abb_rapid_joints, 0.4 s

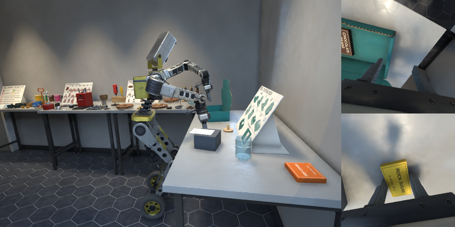R joints 95 86 -116 116 76 -63 31, 366 -392 14, 16 0 -99, -4 100 0, 49. L joints 112 30 -116 104 96 -69 70, 464 112 126, 18 0 -98, 0 100 0, 70. Torso joints 348. Base. Camera 221 -1571 418, -5 97 -23, 100 4 -6
T_ROB_R: MoveAbsJ [94.9,85.7,-115.9,115.7,75.6,-62.8,31.3], vmax, fine, tool0;
T_ROB_R: g_MoveTo 48.8;
T_ROB_L: MoveAbsJ [112.2,30.5,-115.9,103.8,95.7,-68.5,69.7], vmax, fine, tool0;
T_ROB_L: g_MoveTo 70.2;
Set_torso [348.2];
Set_base [0.0,0.0,0.0];

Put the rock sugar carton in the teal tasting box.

T_ROB_R: MoveAbsJ [99.0,88.3,-110.2,118.4,80.1,-71.8,29.3], vmax, fine, tool0;
T_ROB_R: g_MoveTo 38.8;
